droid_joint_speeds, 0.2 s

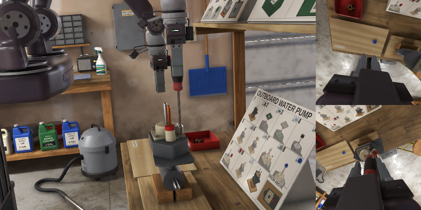R joints -9 16 27 93 0 44 19, 446 -130 390, -1 0 -100, -18 -98 0, 48. L joints -1 10 63 72 0 34 1, 437 185 284, 1 0 -100, 0 -100 0, 19. Torso joints 997. Base. Camera 267 -1110 533, 12 97 -23, 99 -14 -7

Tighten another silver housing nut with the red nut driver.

[0.00, 0.00, 0.00, -0.01, -0.02, 0.00, -2.21, 0.49, 0.00, 0.00, 0.00, 0.00, 0.00, 0.00, 0.00, 0.80, 0.000, 0.000, 0.000, 0.00]
